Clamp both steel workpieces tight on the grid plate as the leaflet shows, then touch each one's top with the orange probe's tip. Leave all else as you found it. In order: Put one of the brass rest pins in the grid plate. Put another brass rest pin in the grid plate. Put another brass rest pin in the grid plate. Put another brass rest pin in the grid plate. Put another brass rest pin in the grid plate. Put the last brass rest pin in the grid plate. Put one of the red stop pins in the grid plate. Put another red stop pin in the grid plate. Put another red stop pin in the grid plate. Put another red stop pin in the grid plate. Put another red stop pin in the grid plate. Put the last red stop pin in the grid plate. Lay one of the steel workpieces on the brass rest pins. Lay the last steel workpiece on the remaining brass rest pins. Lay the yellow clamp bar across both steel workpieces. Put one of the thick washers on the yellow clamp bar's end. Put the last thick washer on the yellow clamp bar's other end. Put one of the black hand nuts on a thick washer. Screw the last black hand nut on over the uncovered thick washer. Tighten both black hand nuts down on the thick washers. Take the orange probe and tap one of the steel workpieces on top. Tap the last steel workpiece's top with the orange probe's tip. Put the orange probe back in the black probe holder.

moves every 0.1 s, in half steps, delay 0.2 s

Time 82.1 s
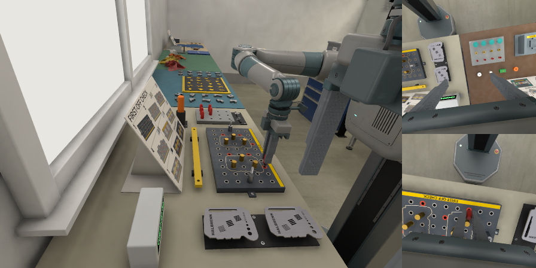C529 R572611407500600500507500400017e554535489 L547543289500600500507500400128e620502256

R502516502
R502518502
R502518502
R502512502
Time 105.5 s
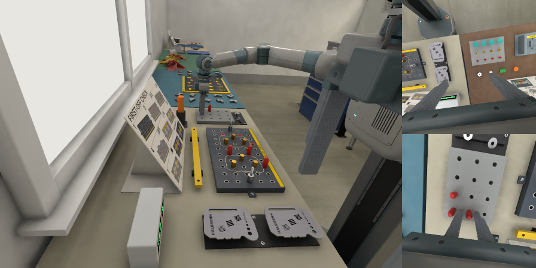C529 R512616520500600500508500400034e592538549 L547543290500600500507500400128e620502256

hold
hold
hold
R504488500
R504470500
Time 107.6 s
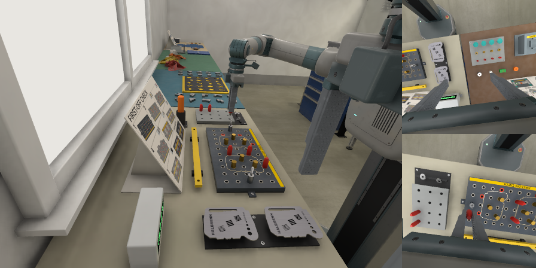C529 R549593473499600500508500400017e590527547 L547543290500600500507500400128e620502256

R583510395
R580530399
R566554417
R546576443e457536450
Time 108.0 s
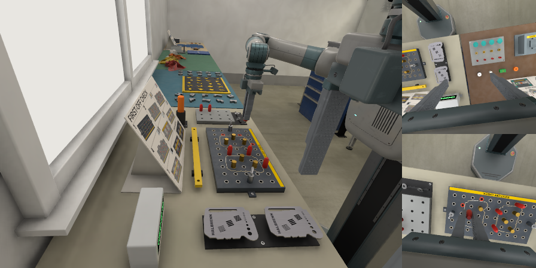C529 R563594454499600500508500400017e580526537 L547543289500600500507500400128e620502256

R527580469
R513568489
R506544497
hold
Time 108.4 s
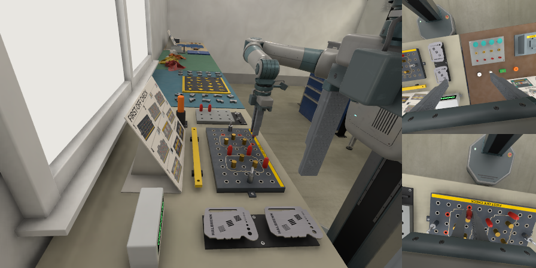C529 R569608446500600500508500400017e574532531 L546543289500600500507500400128e620502256

hold
R502500502
hold
hold
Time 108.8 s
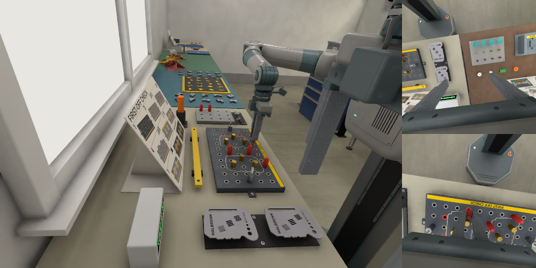C529 R569610446500600500508500400017e574534531 L547543289500600500507500400128e620502256

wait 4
R502502504
R502506504
R502510504
R500510502
R500512502
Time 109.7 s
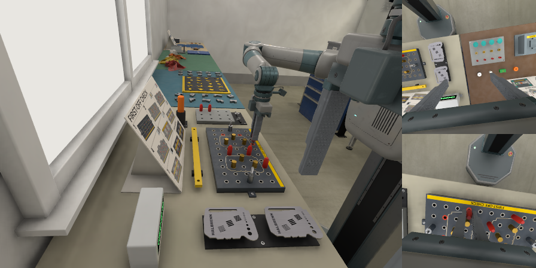C529 R569611447500600500508500400017e574535531 L547543289500600500507500400128e620502256

R500516502
R502518502
R502518502
R502512502
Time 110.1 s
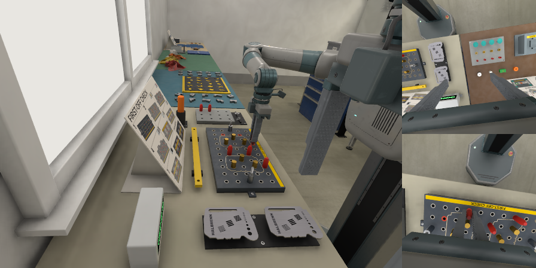C529 R569614447500600499508499400017e574537531 L547543289500600500507500400128e620502256

hold
hold
R502502502500500500517
hold
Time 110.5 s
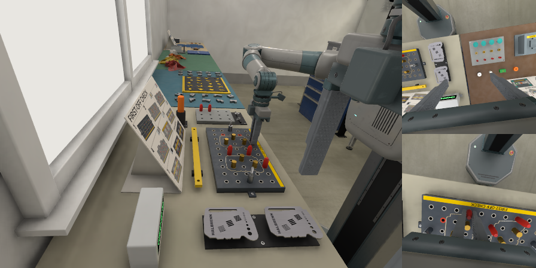C529 R569616447500600500508500400017e574538531 L547543289500600500507500400128e620502256

hold
hold
R502494502
R502478502
R500458502
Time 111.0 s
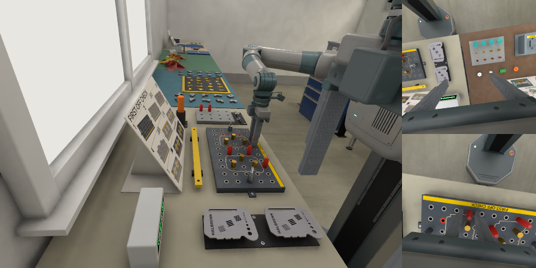C529 R569616447500600500508500400034e574538531 L547543289500600500507500400128e620502256

R493430513
R487414530
R472422561e545454550
R457446589e563468566
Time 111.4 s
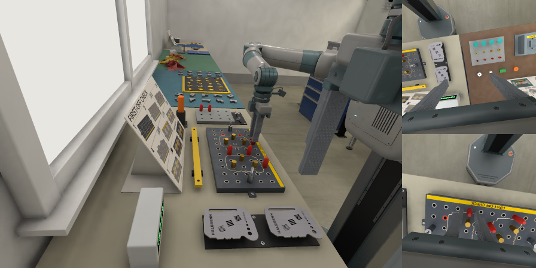C529 R568608448500600500508500400034e576532534 L547543289500600500507500400128e620502256

R447472610
R444490618
R442496619
R442500619
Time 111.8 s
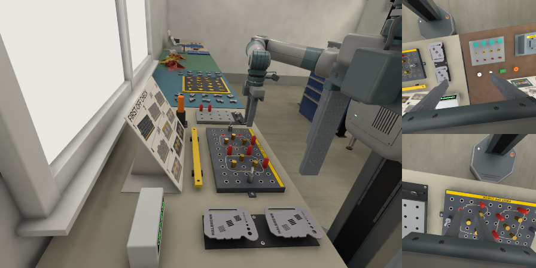C529 R560599463500600499508499400034e589529546 L547543289500600500507500400128e620502256

R442498619
R442498619e550506535
R442498617e541498526
R442500617
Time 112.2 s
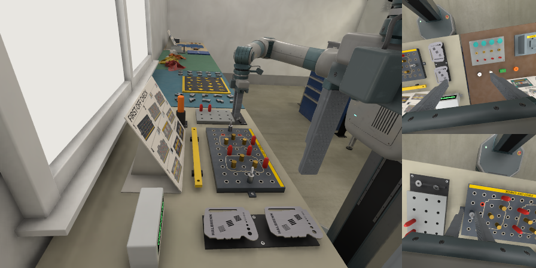C529 R549599484501600499508499400034e600531555 L547543290500600500507500400128e620502256

R442500617
R442498617
R442498619
R444502617
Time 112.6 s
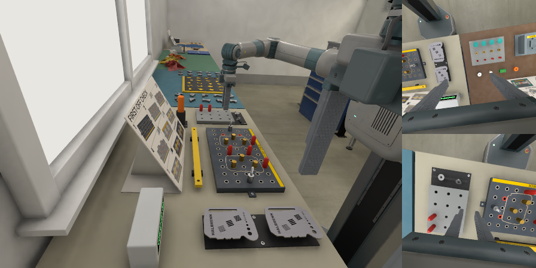C529 R539599505501600499508499400034e606531559 L547543290500600500507500400128e620503256

R445518612
R448536602e487508493
R462560574
R479576544
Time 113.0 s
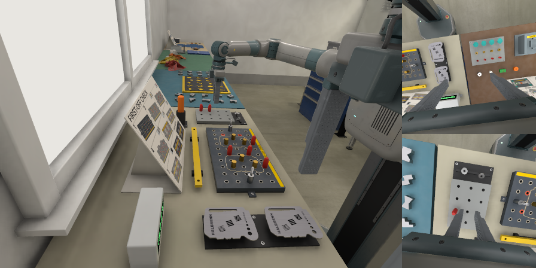C529 R528601526501600498508498400034e606533559 L547543290500600500507500400128e620503256

R492574517
R498558504
R500534498
hold
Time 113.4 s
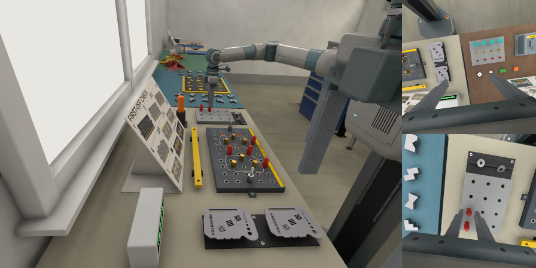C529 R524613534501600499508499400034e605536558 L546543290500600500507500400128e620502256

hold
hold
hold
hold
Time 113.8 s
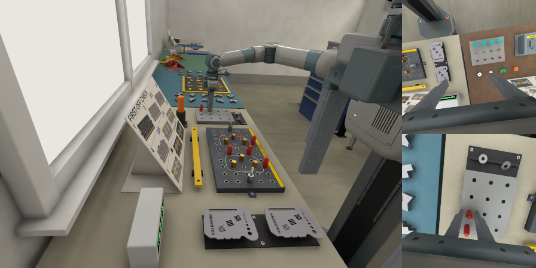C529 R524616534500600499508499400034e605537558 L547543290500600500507500400128e620502256

hold
R504496498
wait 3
R502498500500500500466
hold
hold
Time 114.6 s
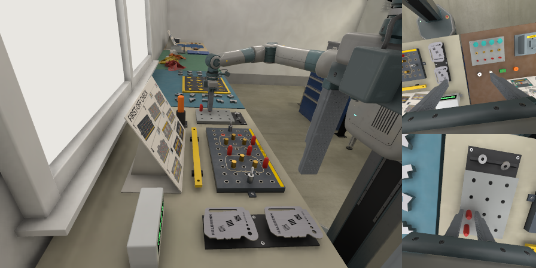C529 R524616533500600499508499400022e605537558 L547543290500600500507500400128e620502256

hold
R502494498
R502478498
R502456498
R502430496
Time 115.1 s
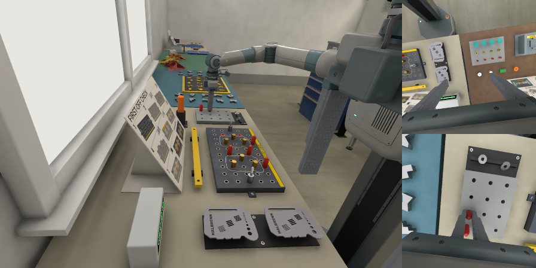C529 R524615533500600500508500400017e605537558 L547543290500600500507500400128e620502256

R503410490
R508400465
R515406434e485464490
R520434401
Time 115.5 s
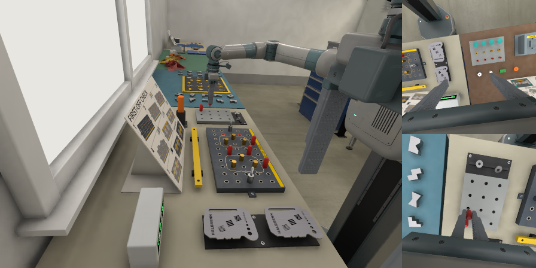C529 R524601531500600499507499400017e606533559 L547543290500600500507500400128e620502256

R524464381
R527486371
R528494366
R528498366
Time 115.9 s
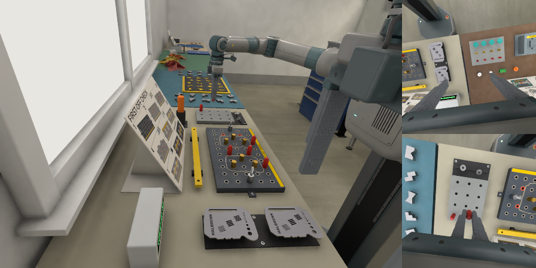C529 R528593512500600500507500400017e601529556 L547543290500600500507500400128e620502256

R528498366e443490458
R528498366e441488454
R528502366e436488446
R527516372
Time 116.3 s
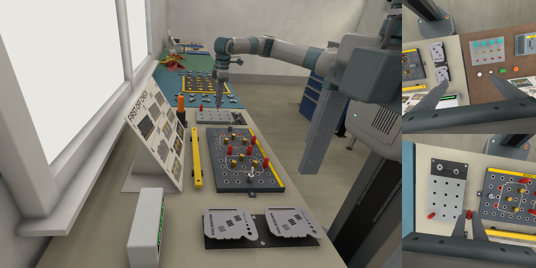C529 R533593488500600500507500400017e592527549 L547543290500600500507500400128e620502256

R524538383
R519564414
R514582446
R509576475
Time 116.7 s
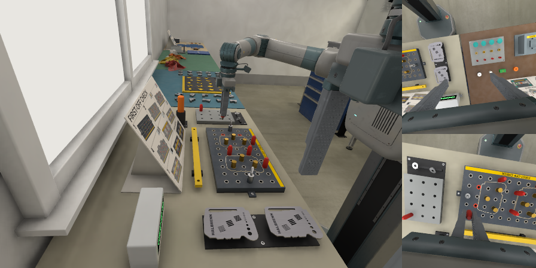C529 R537599467500600500507500400017e582529539 L547543289500600500507500400128e620502256

R505558491
R502532500
hold
hold
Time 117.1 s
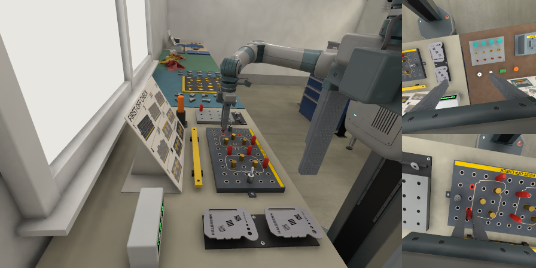C529 R538610464501600500507500400017e580535538 L547543290500600500507500400128e620502256

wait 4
R502498502
hold
R502498502
hold
R502498502
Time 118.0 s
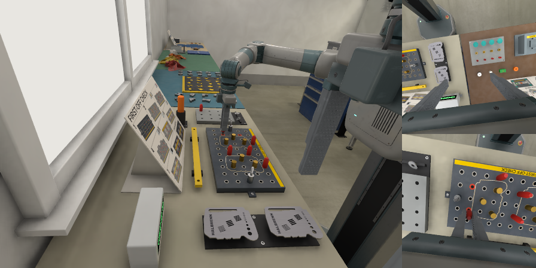C529 R537611464500600500508500400017e580535538 L547543289500600500507500400128e620502256

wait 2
R502500502
R504504502
R504508502
R502512502
R502514502
R502516502
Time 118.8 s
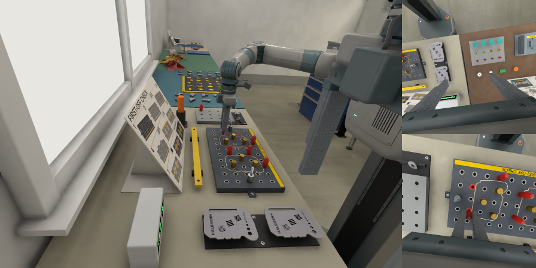C529 R538612464500600500508500400017e580536538 L547543289500600500507500400128e620502256

R502518502
R502516502e495504494
R502510500e496498496
hold
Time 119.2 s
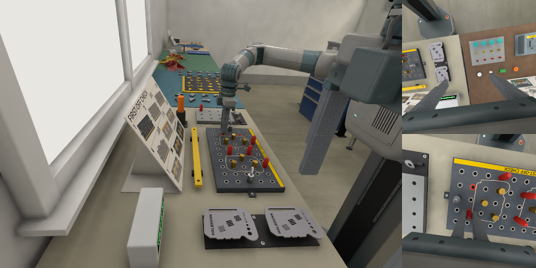C529 R538615464501600499508499400017e580537538 L547543289500600500507500400128e620502256

R502502502
hold
hold
R502502502500500500517
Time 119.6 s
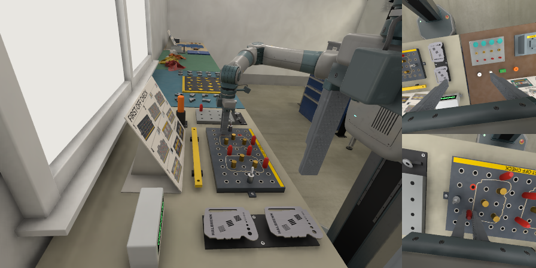C529 R538616464500600500508500400017e580536538 L547543289500600500507500400128e620503256

hold
hold
hold
R502494500
R502478500
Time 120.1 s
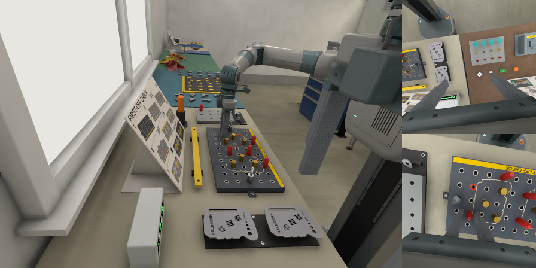C529 R538616465500600500507500400034e580536538 L546543290500600500507500400128e620503256

R500458502
R495432515
R489416531
R478426563
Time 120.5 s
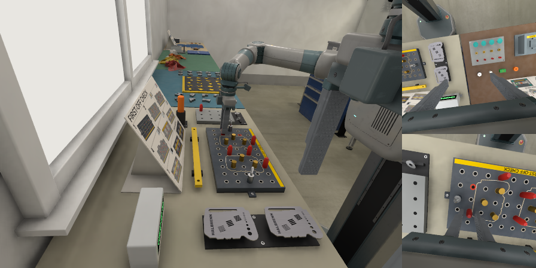C529 R537610465500600500508500400034e580534539 L547543289500600500507500400128e620503256

R467450592
R462476613
R458492621e538498534
R456498621e533498529
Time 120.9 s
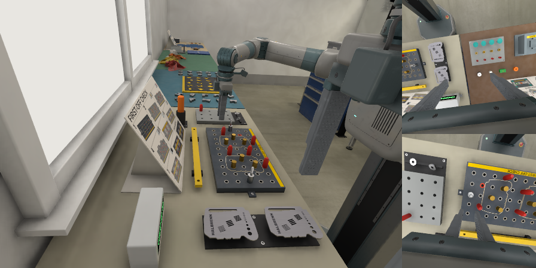C529 R532600479500600499508499400034e587530545 L547543289500600500507500400128e620503256

R456498621
R456498621
R456498619
R456500621
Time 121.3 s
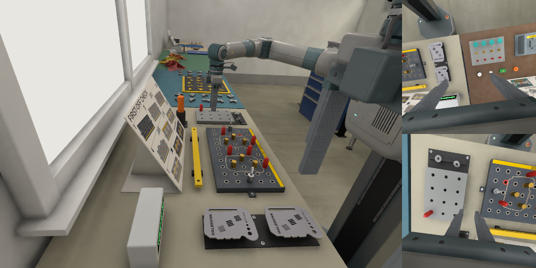C529 R524600501501600499508499400034e593531550 L547543290500600500507500400128e620502256

R458502619
R458514617
R461532607
R472558579e489518491
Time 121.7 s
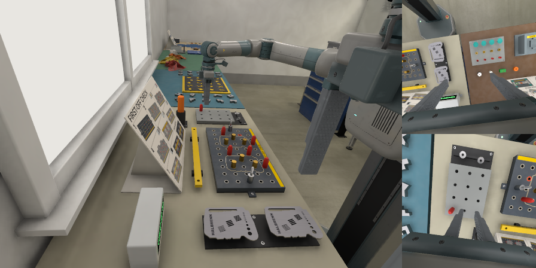C529 R516601522501600499508499400034e595532552 L547543290500600500507500400128e620502256

R485574546
R494570519
R500554504
R502530500
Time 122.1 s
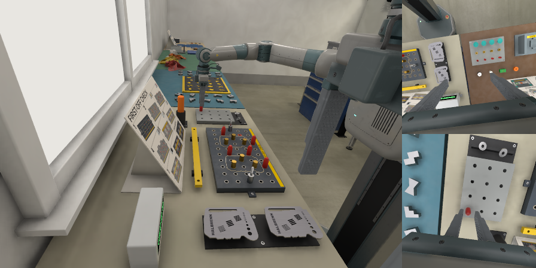C529 R511612533501600499508499400034e594536551 L546543290500600500507500400128e620502256

hold
hold
R502498500
hold
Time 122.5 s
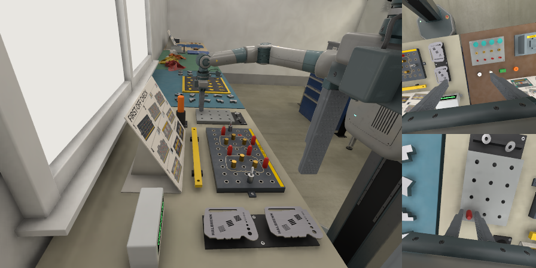C529 R511616533500600500508499400034e594537551 L547543290500600500507500400128e620502256

R502498500500500500466
hold
hold
hold
R502494500
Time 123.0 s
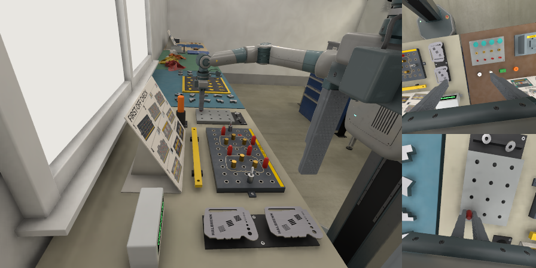C529 R511616533500600499508499400017e594537551 L547543290500600500507500400128e620502256

R502478500
R502456498
R504430496
R507412491
R521402472
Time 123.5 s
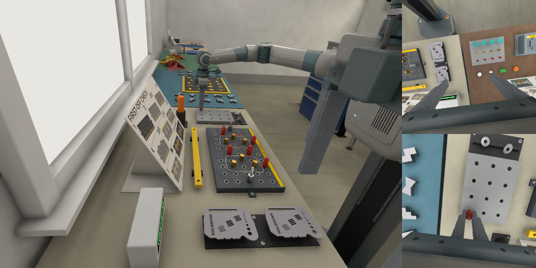C529 R511610533500600500508499400017e595535551 L547543290500600500507500400128e620502256

R539406448
R558432420
R568462402e511482507
R575486392500500498500e509488505
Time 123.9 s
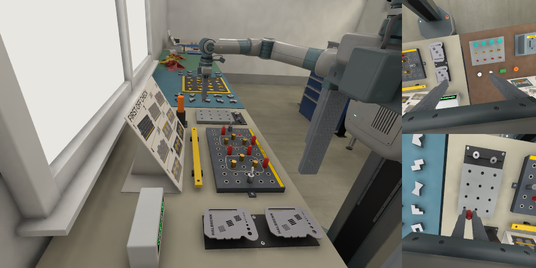C529 R517595525499600500507500400017e598530553 L547543290500600500507500400128e620502256

R577496389
R579498387
R579498387
R579500387
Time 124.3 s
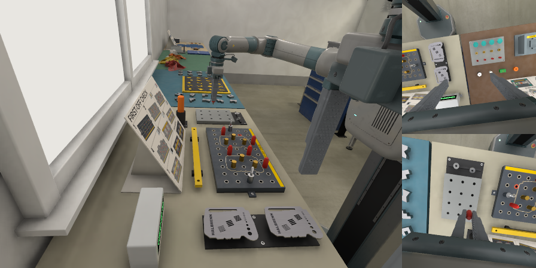C529 R530593506500600501507501400017e600528555 L547543290500600500507500400128e620502256

R578500385
R578500385e465490474
R579502387e461488470
R575518394
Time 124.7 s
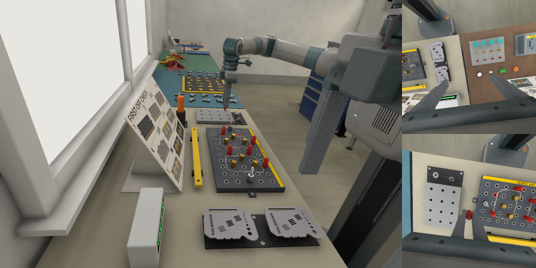C529 R543593486500600501507501400017e596528552 L547543290500600500507500400128e620502256

R570540402
R555568426
R535582452
R520578478
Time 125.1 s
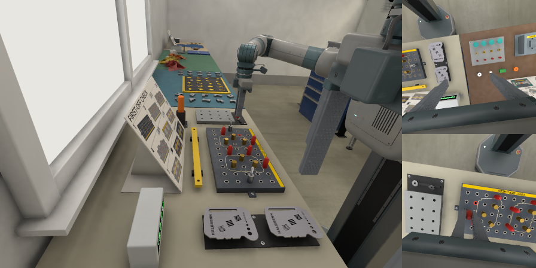C529 R555599469500600501507501400017e589529546 L547543289500600500507500400128e620502256

R509558493
R504532500
R502512500
hold
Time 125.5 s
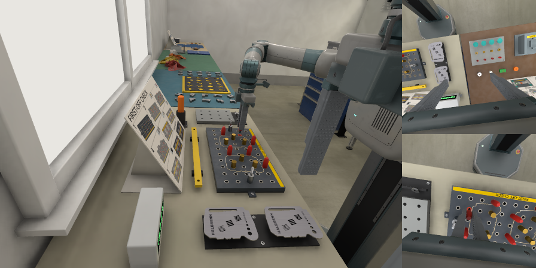C529 R558610466501600500507500400017e587535545 L547543290500600500507500400128e620502256

hold
R502500500
R502504500
R502508500e495500494
R502512500e496500496
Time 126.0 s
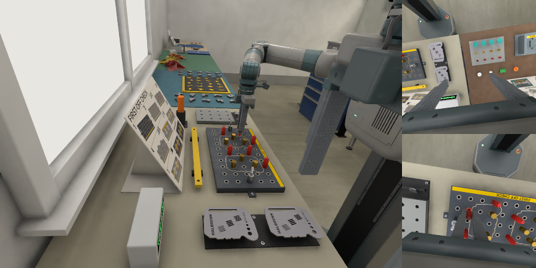C529 R558611466501600500507500400017e587535545 L547543289500600500507500400128e620502256

R502514502
R504516502
R502518500
R502518500
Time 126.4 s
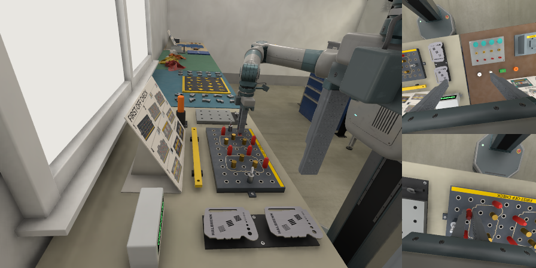C529 R558614466501600500507500400017e587536545 L547543289500600500507500400128e620502256

hold
hold
hold
R502502500500500500517
